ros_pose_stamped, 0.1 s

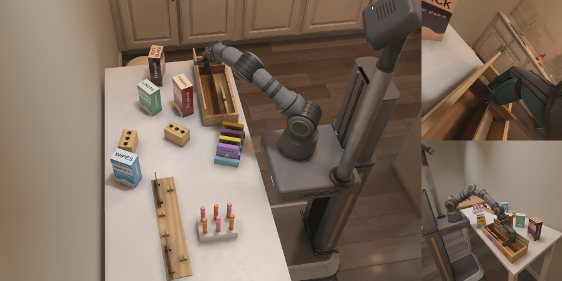R 327 -528 73, -2 -4 -100, 6 -100 4, 0, tips 14 34 104, 17 44 105, 6 44 105. Base. Camera 542 996 1373, -10 -64 -76, -99 15 1
pose: {position: {x: 0.3269, y: -0.5284, z: 0.0731}, orientation: {x: 0.999, y: 0.031, z: -0.008, w: 0.021}}
gripper: {position: 0.0000}
thumb: {thumb_x: 0.0139, thumb_y: 0.0340, thumb_z: 0.1039}
index: {index_x: 0.0174, index_y: 0.0444, index_z: 0.1048}
middle: {middle_x: 0.0059, middle_y: 0.0442, middle_z: 0.1049}
base: {forward: 0.0000, left: 0.0000, turn_left: 0.000}

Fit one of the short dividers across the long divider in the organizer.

pose: {position: {x: 0.3268, y: -0.5283, z: 0.0697}, orientation: {x: 0.999, y: 0.031, z: -0.008, w: 0.020}}
thumb: {thumb_x: 0.0179, thumb_y: 0.0640, thumb_z: 0.0869}
index: {index_x: 0.0162, index_y: 0.0244, index_z: 0.0938}
middle: {middle_x: 0.0042, middle_y: 0.0326, middle_z: 0.0988}
base: {forward: 0.0002, left: 0.0000, turn_left: 0.000}
